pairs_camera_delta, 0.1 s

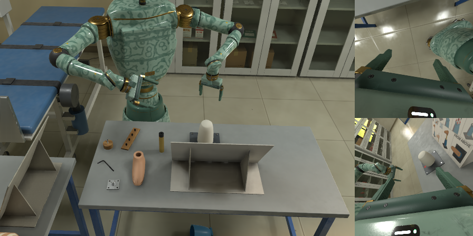R -110 -108 1463, 87 27 41, -15 94 -31, 110. L 192 -130 1844, -1 79 62, -89 -29 35, 110. Base. Camera 1868, 1 -78 -62

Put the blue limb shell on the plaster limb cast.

R: position x=+20 y=+17 z=-24 rotation rx=-3.8 ry=+15.6 rz=-3.6 | L: position x=+0 y=+0 z=+0
